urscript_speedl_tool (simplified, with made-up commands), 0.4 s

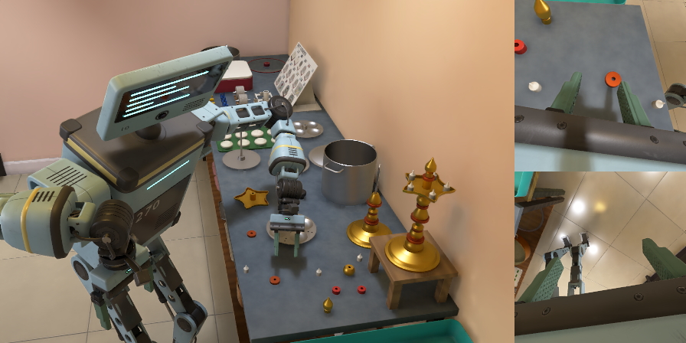R -266 786 727, 0 100 0, -55 0 -84, 110. L 92 1085 1216, -6 68 -73, -99 2 10, 50. Base. Camera 1169, 0 54 84, 100 0 0

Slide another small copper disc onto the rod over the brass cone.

right: speedl(in_tool([0.000, 0.000, 0.000, 0.00, 0.00, 0.00]), a=5)
right: rq_move(0)
left: speedl(in_tool([0.013, 0.065, 0.094, -0.13, 0.00, 0.12]), a=5)
left: rq_move(138)
set_base([0.000, 0.000, 0.000])
